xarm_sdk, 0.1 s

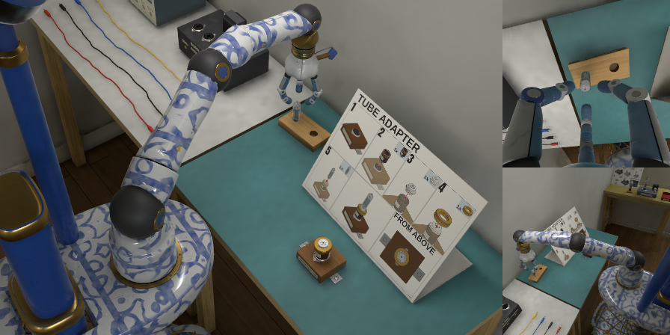R 642 230 115, -2 1 -100, -61 -79 0, 41, tips 0 -29 146, 25 14 146, -25 15 147. Base. Camera -247 -885 1423, 37 55 -75, 84 -55 0
arm.set_servo_cartesian([641.8, 229.6, 114.8, 179.9, 1.0, -37.7])
arm.set_gripper_position(247)
arm.move_thumb(0.0, -28.6, 146.2)
arm.move_index(24.9, 14.0, 146.1)
arm.move_middle(-24.7, 14.7, 146.5)
base.move(0.0, 0.0, 0.0)

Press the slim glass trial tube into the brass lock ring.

arm.set_servo_cartesian([641.3, 230.8, 94.3, 179.9, 0.8, -37.4])
arm.set_gripper_position(250)
arm.move_thumb(0.0, -28.8, 146.2)
arm.move_index(25.2, 14.1, 146.2)
arm.move_middle(-24.8, 14.7, 146.3)
base.move(0.2, 0.0, 0.0)
